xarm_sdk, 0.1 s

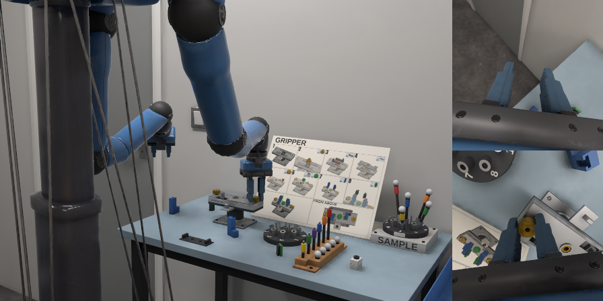R 545 65 100, 0 -1 -100, -88 48 -1, 24. L 426 421 208, 40 58 -71, 82 -57 0, 39. Base. Camera -595 -1072 549, 65 74 -18, 75 -66 1
right.set_servo_cartesian([544.7, 64.9, 100.3, -179.5, -0.3, -118.8])
right.set_gripper_position(213)
left.set_servo_cartesian([425.6, 420.6, 207.7, -179.7, -45.1, 54.9])
left.set_gripper_position(354)
base.move(0.0, 0.0, 0.0)

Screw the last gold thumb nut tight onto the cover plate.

right.set_servo_cartesian([545.6, 66.0, 101.0, -179.4, 0.8, -147.8])
right.set_gripper_position(114)
left.set_servo_cartesian([425.3, 421.0, 207.7, -179.8, -45.1, 54.9])
base.move(-0.1, 0.1, 0.0)
